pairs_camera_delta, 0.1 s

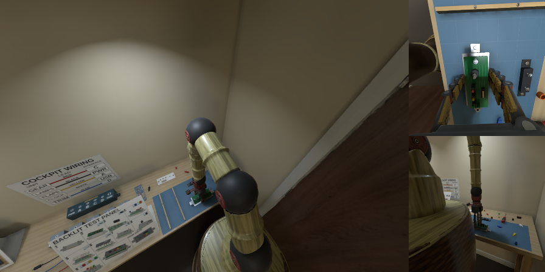R -33 450 1010, -1 71 71, -49 -62 61, 64. Base. Camera 1912, 0 -71 -71

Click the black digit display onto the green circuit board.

position x=-1 y=-13 z=-13 | base forward=+0 left=+0 turn_left=+0.0
